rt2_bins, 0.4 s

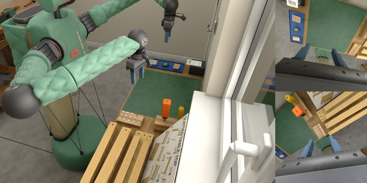R 633 -244 385, -1 0 -100, -32 -95 0, 52. L 674 251 377, 0 0 -100, 1 -100 0, 73. Base. Camera 903 -1049 1009, -24 73 -64, 95 32 0

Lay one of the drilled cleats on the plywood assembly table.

0 139 81 92 128 127 68 135 146 53 121 129 128 130 86 128 128 128
